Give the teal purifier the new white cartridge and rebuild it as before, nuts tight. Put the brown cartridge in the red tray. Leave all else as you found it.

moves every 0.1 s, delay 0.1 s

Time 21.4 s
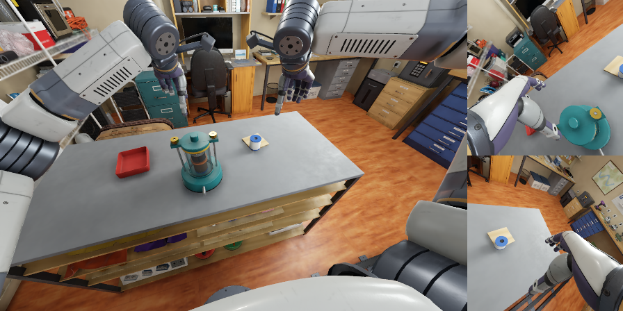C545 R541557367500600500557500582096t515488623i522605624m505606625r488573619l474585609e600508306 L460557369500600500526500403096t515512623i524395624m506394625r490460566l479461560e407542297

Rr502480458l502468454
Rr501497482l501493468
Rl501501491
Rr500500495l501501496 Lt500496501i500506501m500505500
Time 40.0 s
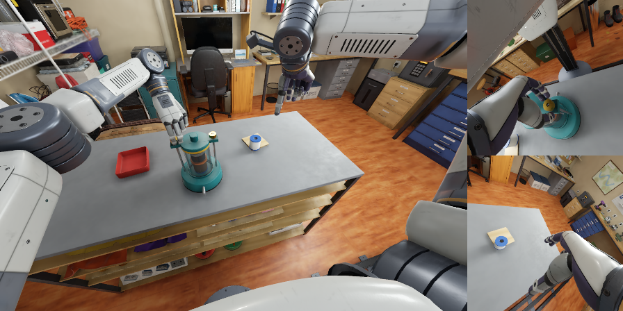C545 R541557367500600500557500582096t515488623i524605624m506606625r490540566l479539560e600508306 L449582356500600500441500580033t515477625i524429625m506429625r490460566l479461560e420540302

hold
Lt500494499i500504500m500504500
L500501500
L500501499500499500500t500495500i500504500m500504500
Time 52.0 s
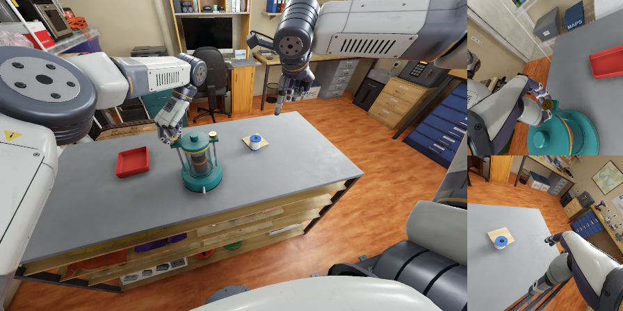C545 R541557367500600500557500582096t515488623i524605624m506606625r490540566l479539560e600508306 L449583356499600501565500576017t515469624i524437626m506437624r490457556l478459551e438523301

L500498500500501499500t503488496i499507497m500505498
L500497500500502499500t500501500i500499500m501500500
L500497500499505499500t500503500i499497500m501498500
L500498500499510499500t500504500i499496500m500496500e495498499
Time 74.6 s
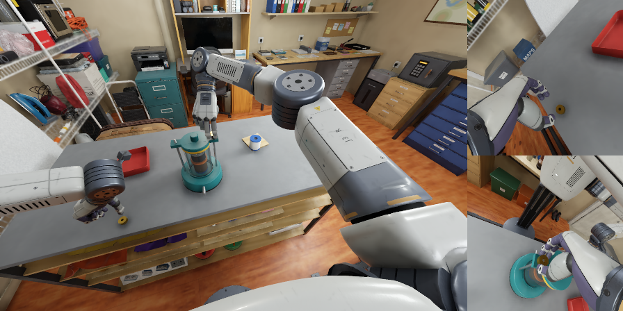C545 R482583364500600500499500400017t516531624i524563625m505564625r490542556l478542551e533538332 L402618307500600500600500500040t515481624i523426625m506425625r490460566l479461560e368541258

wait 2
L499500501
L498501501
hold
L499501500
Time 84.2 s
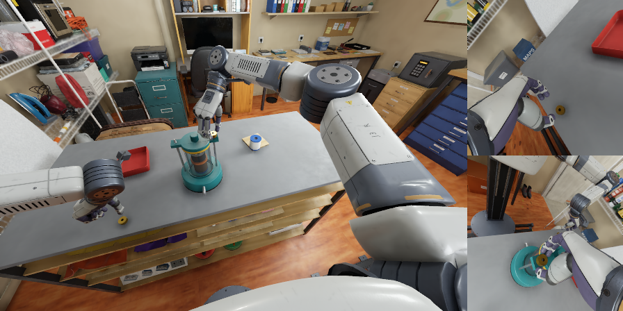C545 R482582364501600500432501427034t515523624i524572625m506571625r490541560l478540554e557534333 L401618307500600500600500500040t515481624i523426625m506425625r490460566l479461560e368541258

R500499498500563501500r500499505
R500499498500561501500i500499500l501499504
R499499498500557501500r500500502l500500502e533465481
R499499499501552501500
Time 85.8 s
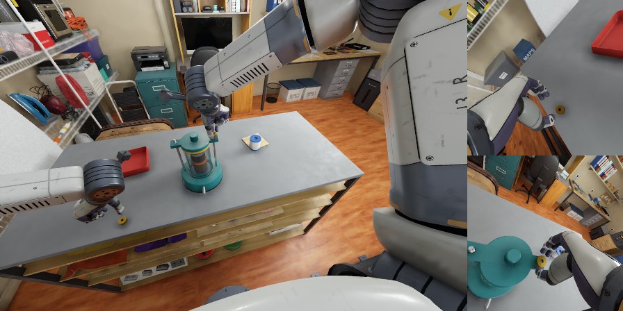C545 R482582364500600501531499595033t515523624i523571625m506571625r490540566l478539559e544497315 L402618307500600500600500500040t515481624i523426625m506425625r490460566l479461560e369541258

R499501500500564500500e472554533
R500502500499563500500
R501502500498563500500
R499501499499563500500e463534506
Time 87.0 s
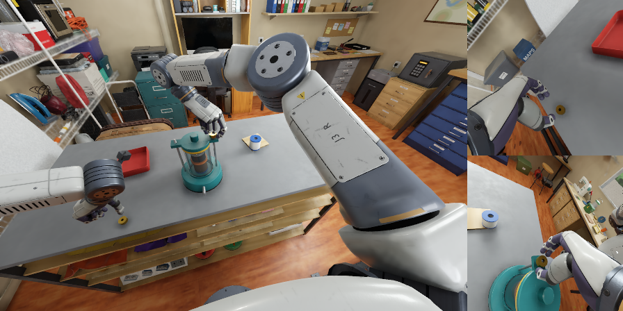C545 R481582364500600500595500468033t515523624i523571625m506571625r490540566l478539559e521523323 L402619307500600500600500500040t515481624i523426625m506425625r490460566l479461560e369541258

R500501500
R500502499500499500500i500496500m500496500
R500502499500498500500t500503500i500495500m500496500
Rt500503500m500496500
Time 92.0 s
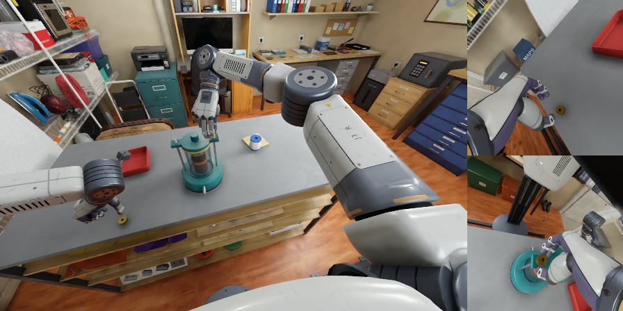C545 R482582364501600500461501408032t515524624i524570625m506570625r490542559l478541553e549535334 L402619307500600500600500500040t515481624i523426625m506425625r490460566l479461560e369541258

R501499499500563501500r500500504l500500503
R500499498500563501500r500500502l500500502e563483488
R499499499500561501500r500500502
R499499498500557502500e536465481
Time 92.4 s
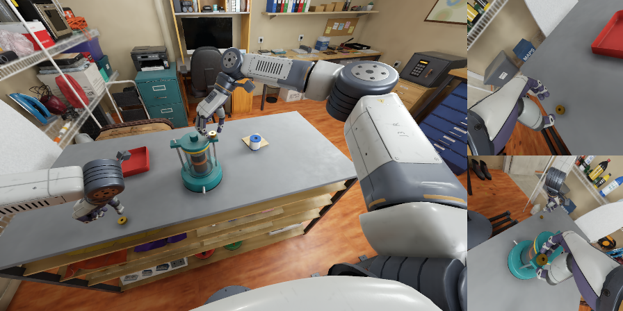C545 R482582364501600500406501467032t515524624i524571625m506571625r490541564l478540558e573530330 L402618307500600500600500500040t515481624i523426625m506425625r490460566l479461560e368541258

R500500499500553502500r500500502l500500501
R500500499500549501500r500499501
R499500499500545500500e487443475
R498500498500544500500l501499501
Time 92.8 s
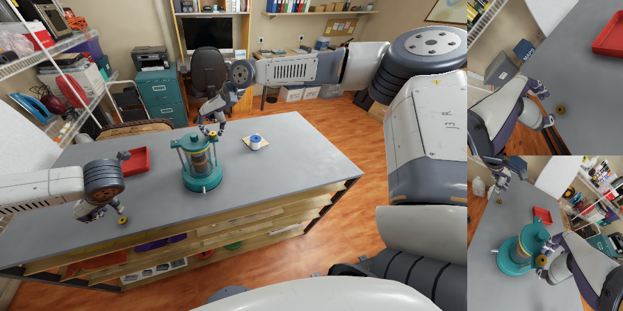C545 R482582364500600499406500534032t515524624i524571625m506571625r490540566l478540559e576513322 L401618307500600500600500500040t515481624i523426625m506425625r490460566l479461560e368541258

R498500498500543500500
R499499499500542500500
R500499500500543500500e444456467
R501500501500545500500e454475479
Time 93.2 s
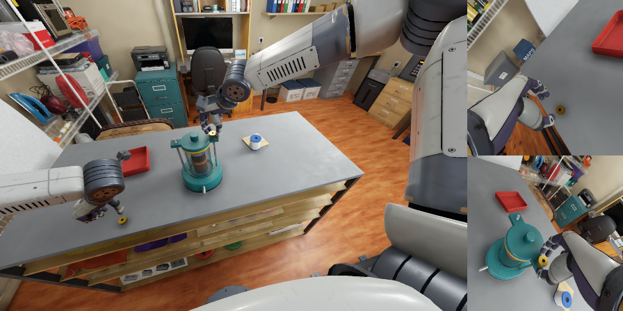C545 R482582363500600500438500578032t515524624i524571625m506571625r490540566l479539560e558490309 L402618307500600500600500500040t515481624i523426625m506425625r490460566l479461560e369541258

R500500501500547500500e468495495
R499500501500552500500e476510510
R499500501500559500500e476523521
R499500500500562500500e475533528
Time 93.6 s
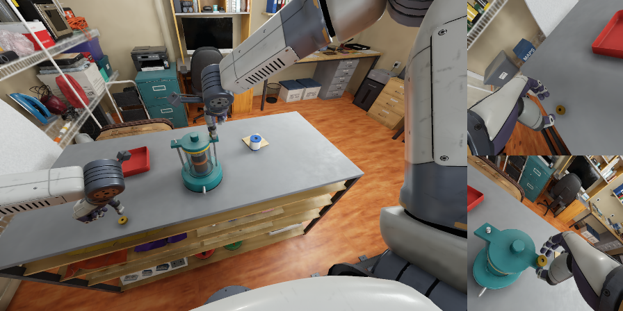C545 R482582364500600500497500600032t515524624i524571625m506571625r490540566l479539560e547492311 L402619307500600500600500500040t515481624i523426625m506425625r490460566l479461560e369541258

R498501500500563500500e473544532
R498501500500563500500e473552534
R500502500499563500500e469550527
R501502499498564500500
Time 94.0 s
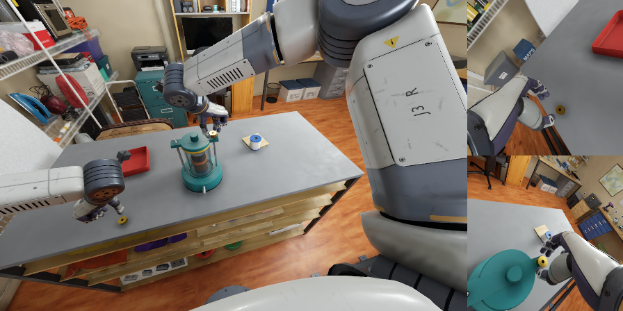C545 R481581364499600502571499570032t515524624i524571625m506571625r490540566l479539560e537509322 L402618307500600500600500500040t515481624i523426625m506425625r490460566l479461560e369541258

R500502499499564500500
R499501499499563500500
R500501500499560500500e467525499
R501501500499541500500
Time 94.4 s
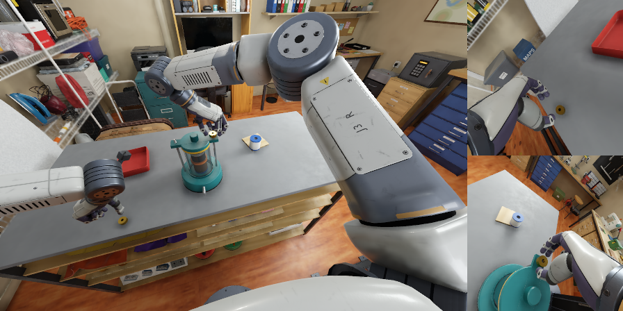C545 R481582364500600500600500494032t515524624i524571625m506571625r490540566l479539560e524521324 L402619307500600500600500500040t515481624i523426625m506425625r490460566l479461560e369541258

R500499501500519500500
hold
hold
hold
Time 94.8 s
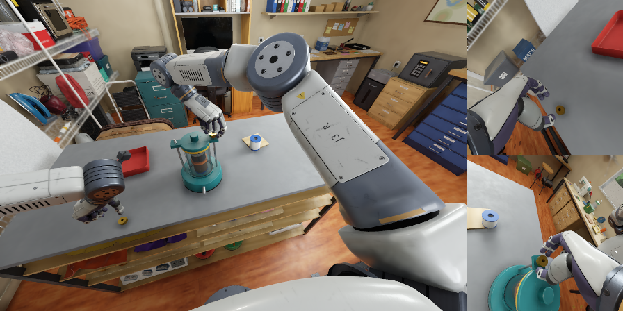C545 R481582364500600500595500468032t515524624i524571625m506571625r490540566l479539560e520523323 L402618307500600500600500500040t515481624i523426625m506425625r490460566l479461560e369541258

R500501500t500503500i500496500m500495500
R501502500
R501502500500499500500m500495500
R501502500t500503501i500496501m500495500
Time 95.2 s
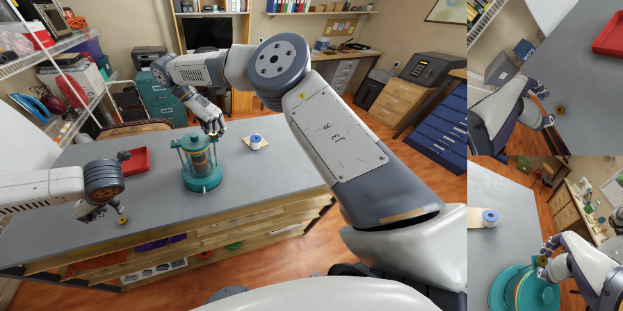C545 R482582364500600500595500468026t515526624i524567625m506567625r490540566l479539560e521523323 L402619307500600500600500500040t515481624i523426625m506425625r490460566l479461560e369541258

R500502500500498500500m500495500
R500501500500497500500t500500501i500496500m500495500
R500500500500495500500t500498500i500493500m500500499
R500500500500490500500i500493500e507500503
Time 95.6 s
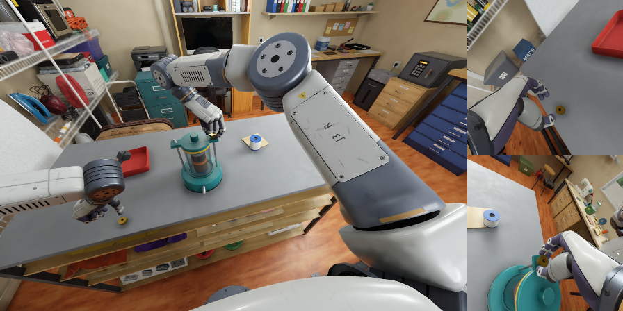C545 R482583364500600500596500471022t515526625i524563626m506563626r490540566l479539560e521522323 L402619307500600500600500500040t515481624i523426625m506425625r490460566l479461560e369541258

R499501500500472500500t500504499i500499499m500499499
R499501500500453500500t501515496i498495497m500493498r500501499l500500499
R499500500500440500500t502525493i498490496m500489497r500500497l500500497
R500499499500438500500t503529489i497484494m499485494
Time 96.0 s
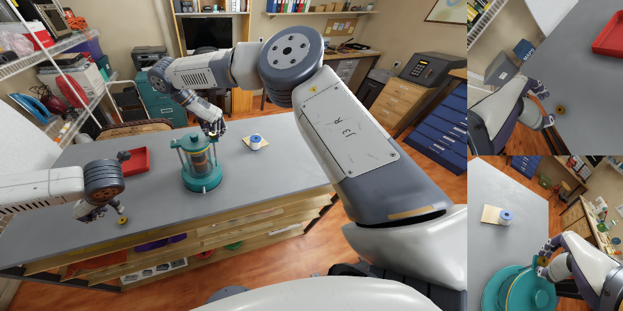C545 R482583364500600500599500513020t515528624i524563625m506562625r490540565l479539559e529517324 L402619307500600500600500500040t515481624i523426625m506425625r490460566l479461560e369541258

R500499499500438501500t502528490r500500497l501500497
R500499500500438501500r500500497l501501498
R501499500500438501500l501501498
R501499499500438500500t500527490r500500497l500500498e557497501
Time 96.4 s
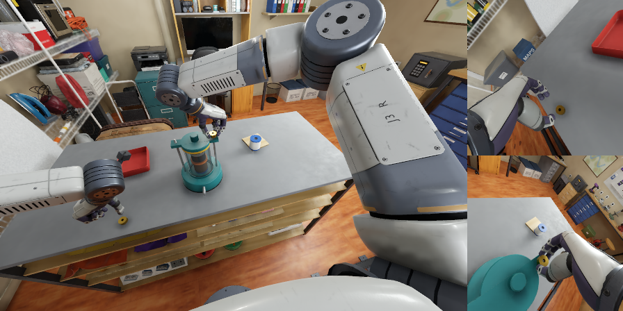C545 R482583364500600500558500582017t517529624i524561625m505561625r490540561l479540556e548511325 L402619307500600500600500500040t515481624i523426625m506425625r490460566l479461560e369541258

R501499499500438500500l500500498
R501499499500439500500r500501497l500500498e558510499
R501499499500441501500
R501499499500444501500t499527490l500501498e547520499
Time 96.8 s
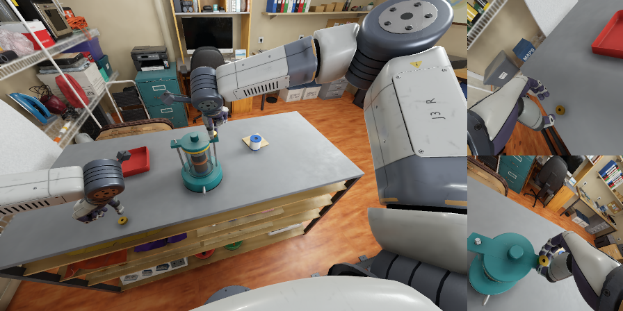C545 R482583363500600500480500598017t517530624i524562625m505561625r491540558l479540553e569514325 L402618307500600500600500500040t515481624i523426625m506425625r490460566l479461560e369541257

R502499500500448501500r499501498
R502499500500452500500
R502499500500455500500e519526504
R502499500499456500500t499526490i497485495r500502499l500501499e510525506
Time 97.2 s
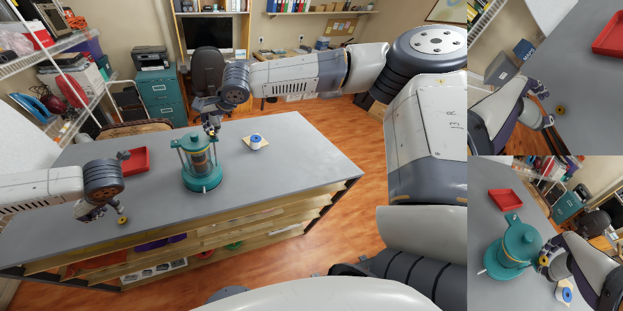C545 R482583363500600501423500564017t516530624i524562625m505561625r490541556l478541551e581523325 L402618307500600500600500500040t515481624i523426625m506425625r490460566l479461560e369540257

R502499501499457501500
R502499501499456501500
R502499501499452500500e484532513
R501499501499447499500t498526490m501486493
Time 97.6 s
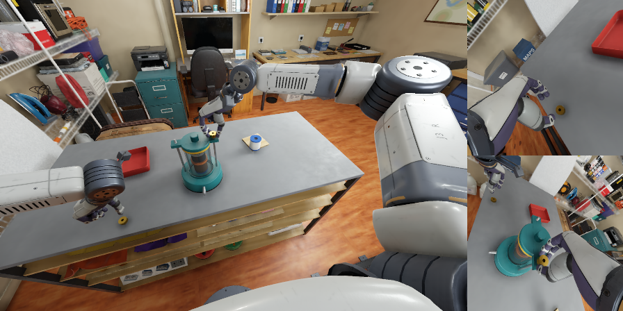C545 R482583363500600501401500511017t516530624i524563626m505562625r490543556l478542551e580535329 L402619307500600500600500500040t515481624i523426625m506425625r490460566l479461560e369541258

R501499502498443499500e456522515
R501499502498440500500
R501499501498438500500e435509510
R501499501499438500500
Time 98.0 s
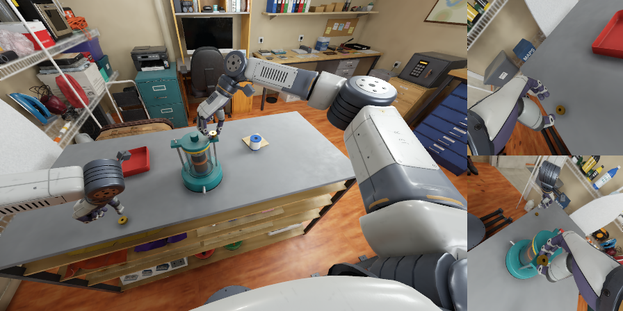C545 R482583364500600501420500440017t516530624i524563626m507562625r490543556l478542551e562542334 L402618307500600500600500500040t515481624i523426625m506425625r490460566l479461560e369541258

R500499501499448499500t498525490m499484492
R500499501499462499500
R500499501499473499500
R501499501499477499500e469493495
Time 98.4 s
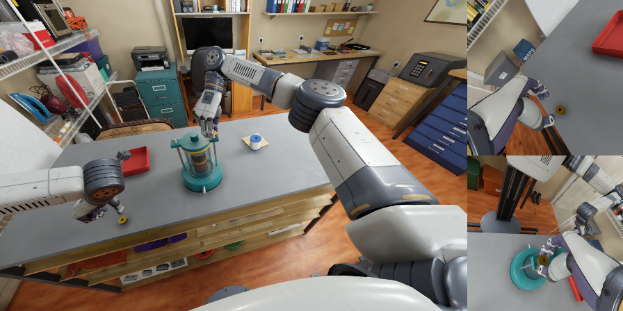C545 R482583364499600500470500405017t515530624i524563626m507563625r490543556l478542551e543543334 L402618307500600500600500500040t515481624i523426625m506425625r490460566l479461560e369541258

R500500500499477499500e470485493
R500499501500481499500e474480493
R500499501500489499500
R500499501
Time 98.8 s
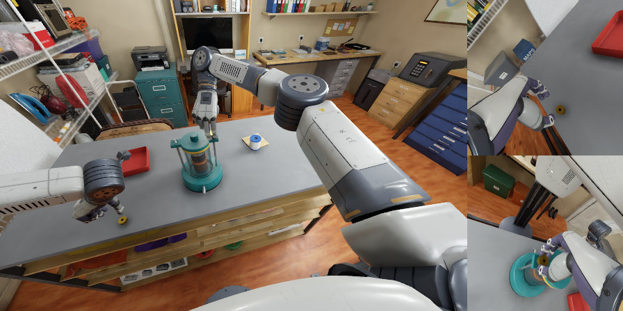C545 R482583364500600500497500400018t514530624i524562626m507563625r490543556l478542551e534537332 L402618307500600500600500500040t515481624i523426625m506425625r490460566l479461560e369541258

hold
L500500501
Rt501520493i498488496m499486494
R500498501t500508498i499496499m499494498
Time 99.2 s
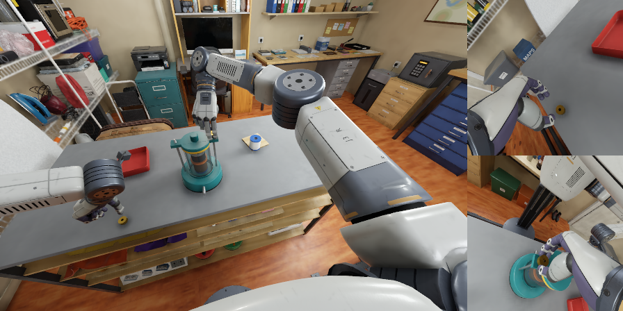C545 R482583364500600500499500400018t513530624i524562626m507563625r490543556l478542551e534537332 L402618307500600500600500500040t515481624i523426625m506425625r490460566l479461560e369541258

R500497501499502500500t500499500i500501500m500501500
R500497501499505500500t500497500i500503500m500503500
R499497500499510500500t500495500i500504500m501504500
R500498500500526499500t501493500i499507499m500506499r500499502l500499501e527494504
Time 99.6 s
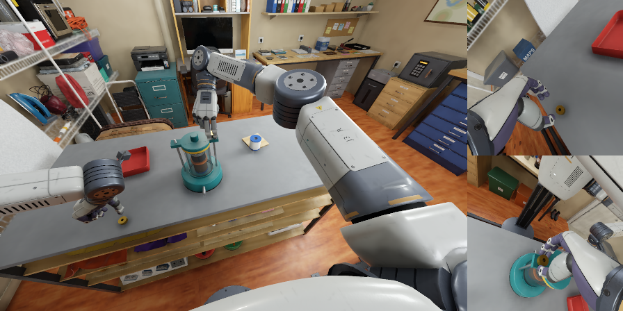C545 R482582364500600500493500400024t513528624i525566626m507567626r490543556l478542551e535537332 L402618307500600500600500500040t515481624i523426625m506425625r490460566l479461560e369541258

R500499500500545499500t501495500i499507499r500498506l501498505
R502500500500559500500t502498500i499504499m500502500r500499505l500498504
R502500499499563501500i499500500r500499503l501498504
R501499498499564501500i500498500m500499500r500498504l500499504
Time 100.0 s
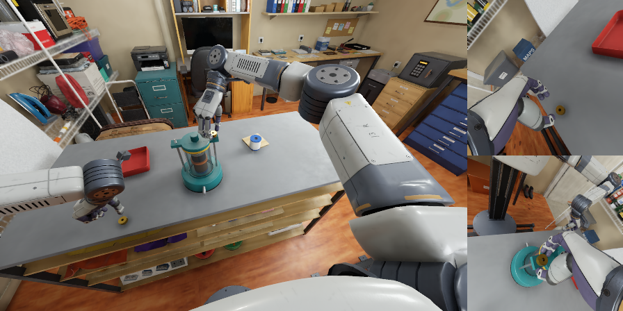C545 R482582364501600501433501426033t515523624i523572625m507571625r490541561l478540555e557535333 L401618307500600500600500500040t515481624i523426625m506425625r490460566l479461560e368541258

R500499498499563501500
R499499498500561501500l500501503e550474483
R500500499500557501500r500500502l501500502
R500500499500553501500e518454478
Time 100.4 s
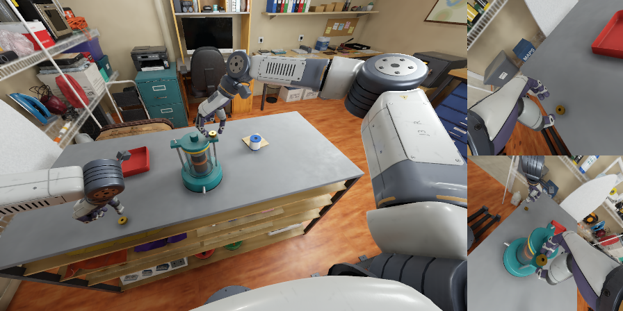C545 R482582364501600500400501496032t515523624i524570625m507570625r490539564l478539559e576526328 L401618307500600500600500500040t515481624i523426625m506425625r490460566l479461560e369541258

R500500499500548501500
R499500499500545501500r500501501
R498500499500544500500e469437471
R498500499500542500500
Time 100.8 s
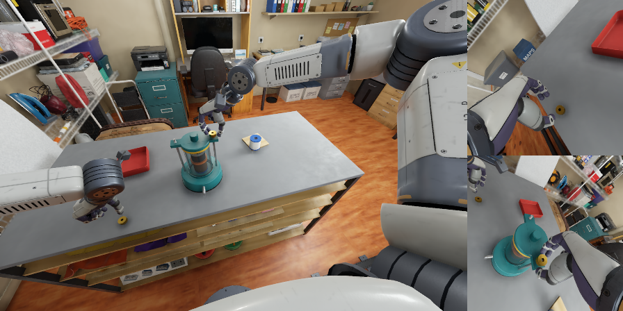C545 R482582363500600500416500554032t515523624i524570625m507570625r490540566l479539560e573506319 L401618307500600500600500500040t515481624i523426625m506425625r490460566l479461560e368541258

R499499499500542500500
R500500499500544500500e445458468
R501500500500547500500e456478481
R500500501500549500500e470498498
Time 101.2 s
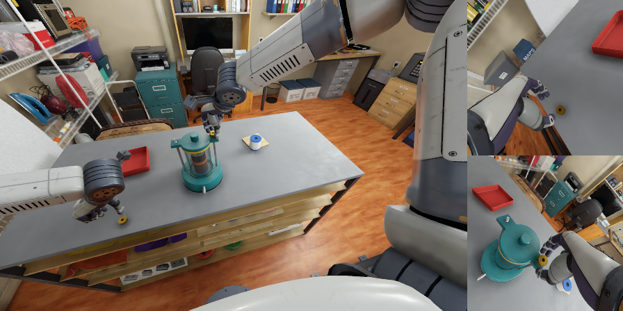C545 R482582363500600500458500591032t515523624i524570625m507570625r490540566l479539560e554489308 L402618307500600500600500500040t515481624i523426625m506425625r490460566l479461560e369541258

R499500502500555501500e476513513
R499500502500560501500e475525523
R498500500500563500500e473536530
R498501499499563500500e473545533
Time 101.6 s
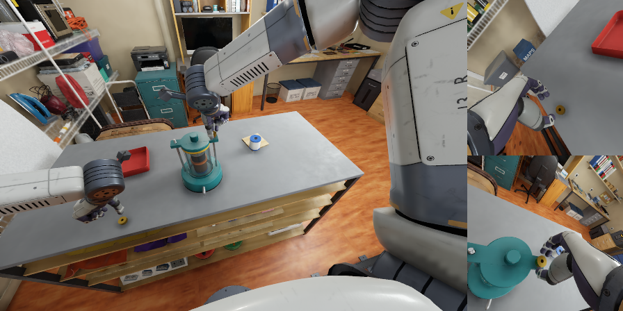C545 R482582364499600501531499595032t515523624i524570625m507570625r490540566l479539560e545496314 L401618307500600500600500500040t515481624i523426625m506425625r490460566l479461560e369541258

R499501499499564500500e472553533
R501502500499563500500e467548524
R501502500499564500500
R500501499499563500500
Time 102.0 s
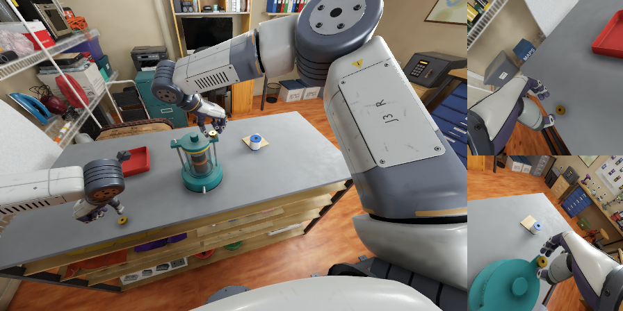C545 R482582364500600501592500540032t515523624i524570625m507570625r490540566l479539560e533513323 L401618307500600500600500500040t515481624i523426625m506425625r490460566l479461560e369541258

R499501499499563500500
R500501499499557500500e468522498
R501501500499537500500
R500499501500516500500
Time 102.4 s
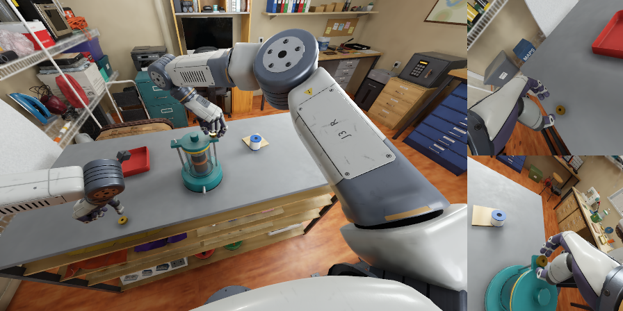C545 R482582363500600500595500470032t515523624i524570625m507570625r490540566l479539560e521522323 L402618307500600500600500500040t515481624i523426625m506425625r490460566l479461560e369541257

hold
hold
Ri500499500m500499500
R500501501500499500500t500504500i500495500m500495500
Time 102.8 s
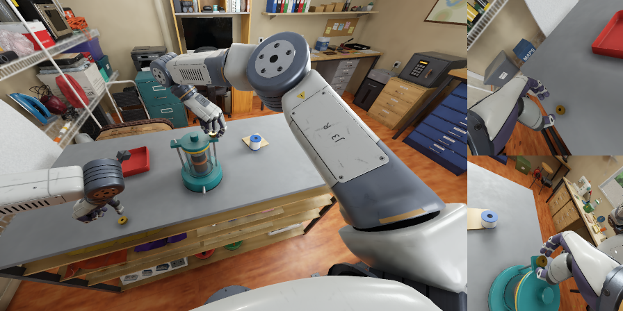C545 R481582364500600500594500467032t515523624i524570625m507570625r490540566l479539560e521522323 L402618307500600500600500500040t515481624i523426625m506425625r490460566l479461560e369541258

R500502500
R500502500500499500500t500504500i500495500m500495500
R500502500500498500500t500503500i500495500m500495500
R500501500500497500500t500503500i500495500m500495500
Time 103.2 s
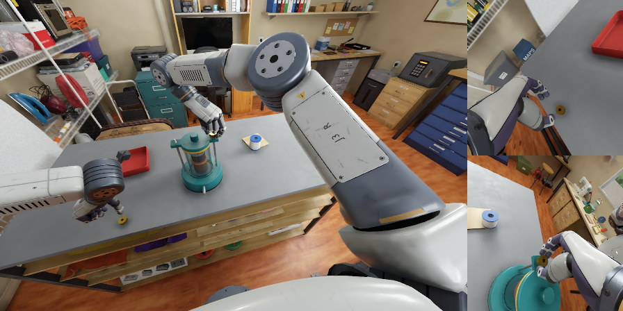C545 R482582364500600500595500469023t515527624i524564625m507565625r490540566l479539560e521523323 L402618307500600500600500500040t515481624i523426625m506425625r490460566l479461560e369541258

R500501500500497500500t500499500i500495500m499500500
R500501500500495500500t500505499i500498499m499498499
R500501500500490500500t501516496i499494498m499493497r500500497l500500498e507500503
R500501500500472500500t502525492i498490496m500489495e519498507
